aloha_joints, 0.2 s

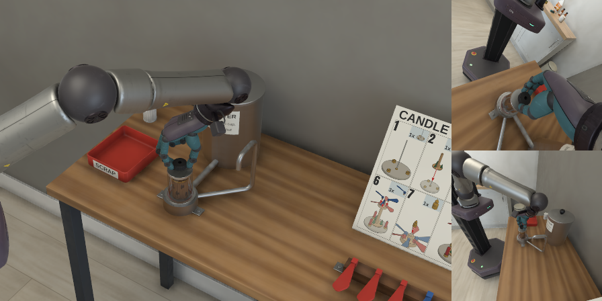R joints 23 58 37 61 -10 100 -142, 552 -7 131, 0 0 -100, -88 48 0, 25, tips 15 26 124, 24 66 126, 6 67 125, -10 43 56, -22 41 51. Torso joints 671. Base. Camera 97 -1059 1133, 37 67 -64, 89 -45 3
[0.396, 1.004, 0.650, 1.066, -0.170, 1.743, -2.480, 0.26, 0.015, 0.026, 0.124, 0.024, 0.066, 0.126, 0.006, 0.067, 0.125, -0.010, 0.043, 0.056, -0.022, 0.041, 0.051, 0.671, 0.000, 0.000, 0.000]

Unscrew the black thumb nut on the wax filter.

[0.448, 0.976, 0.640, 1.119, -0.072, 1.643, -2.328, 0.30, 0.015, 0.024, 0.124, 0.024, 0.069, 0.126, 0.006, 0.070, 0.125, -0.010, 0.043, 0.056, -0.021, 0.041, 0.051, 0.671, 0.000, 0.000, 0.000]
